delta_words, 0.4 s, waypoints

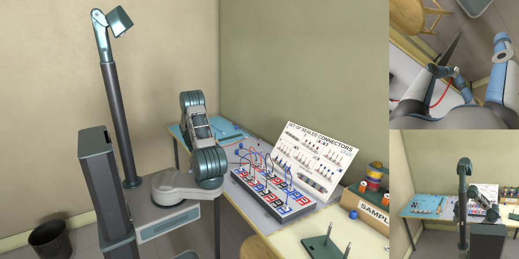R 19 744 1033, 25 96 11, -41 0 91, 7, tips 0 -13 157, 111 0 148, 0 12 157, -111 0 148. Base. Camera 731, -2 40 92, 100 5 0

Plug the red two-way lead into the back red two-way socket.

R right 1 up 66 away 1 tipnear 4 tipleft 10 close 7t500521486i489500506m500467476r511500506 B500500500
